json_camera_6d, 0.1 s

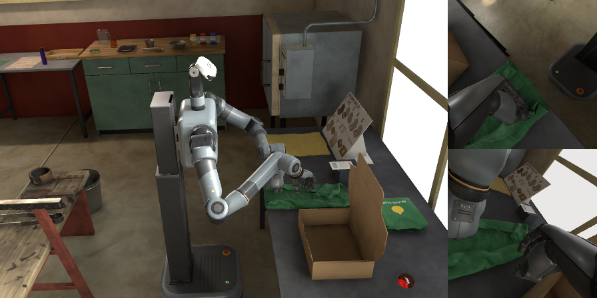R 351 181 1872, 9 85 52, 73 -41 55, 27, tips 17 25 124, 25 68 125, 6 69 124, -14 68 121. L 247 193 2064, 9 47 88, 5 -88 47, 0, tips 16 -36 125, 24 -51 125, 6 -50 126, -13 -47 121. Base. Camera 1210, -4 -87 -48
{"right": {"position": [0.351, 0.181, 1.872], "rotation": [-0.676, -0.331, 0.658, 0.732, -0.405, 0.548], "gripper": 0.027, "thumb": [0.017, 0.025, 0.124], "index": [0.025, 0.068, 0.125], "middle": [0.006, 0.069, 0.124], "ring": [-0.014, 0.068, 0.121]}, "left": {"position": [0.247, 0.193, 2.064], "rotation": [-0.995, 0.001, 0.098, 0.045, -0.882, 0.469], "gripper": 0.000, "thumb": [0.016, -0.036, 0.125], "index": [0.024, -0.051, 0.125], "middle": [0.006, -0.050, 0.126], "ring": [-0.013, -0.047, 0.121]}, "base": [0.000, 0.000, 0.000]}

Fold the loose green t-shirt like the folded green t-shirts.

{"right": {"position": [0.351, 0.181, 1.872], "rotation": [-0.676, -0.332, 0.658, 0.732, -0.405, 0.548], "gripper": 0.027, "thumb": [0.017, 0.025, 0.124], "index": [0.026, 0.068, 0.125], "middle": [0.006, 0.069, 0.124], "ring": [-0.014, 0.068, 0.121]}, "left": {"position": [0.248, 0.196, 2.064], "rotation": [-0.995, -0.004, 0.097, 0.049, -0.884, 0.466], "gripper": 0.000, "thumb": [0.022, -0.074, 0.106], "index": [0.022, -0.030, 0.115], "middle": [0.006, -0.038, 0.119], "ring": [-0.012, -0.047, 0.120]}, "base": [0.000, 0.000, 0.000]}
